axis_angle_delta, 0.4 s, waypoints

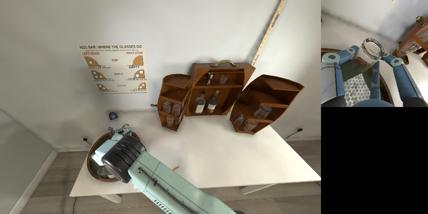R 526 418 119, 87 -39 -31, -39 -92 4, 38, tips 0 -49 147, 12 12 150, -11 12 150. Base. Head -3 43. Camera 53 206 784, 73 -4 -68, -5 -100 0

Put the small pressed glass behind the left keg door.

position: 0.5 -13.1 10.2; rotation: -0.09 0.33 0.94 6.5; gripper: 2.3; thumb: 0.0 2.2 -0.4; index: -0.7 -1.2 -0.4; middle: 0.6 -1.2 -0.4
base: 0.0 0.0 0.0
